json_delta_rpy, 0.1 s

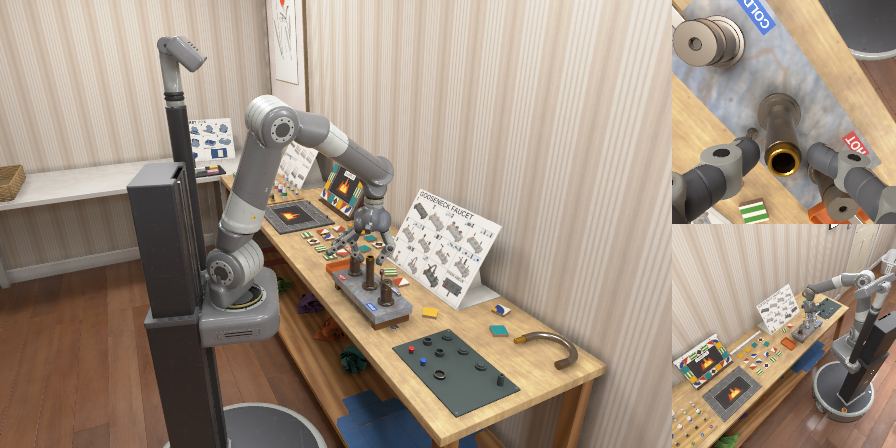R 462 155 167, -4 2 -100, -91 42 5, 36, tips 0 -31 176, 30 125 157, 0 28 178, -30 125 157. Base. Camera 159 -1099 822, 14 91 -39, 99 -16 -1

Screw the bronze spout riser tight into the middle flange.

{"arm": {"position": {"x": 0.1, "y": 0.0, "z": -2.1}}}
